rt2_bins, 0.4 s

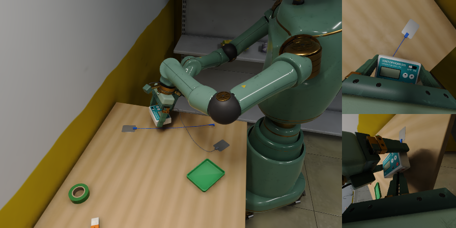R 522 242 56, 26 81 -53, 41 -59 -70, 4. L 567 297 52, 28 20 -94, 57 -82 0, 100. Camera 323 1015 720, 18 -73 -66, -97 -24 -1

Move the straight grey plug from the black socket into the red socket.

0 121 123 127 128 128 128 255 128 128 128 128 128 128 56
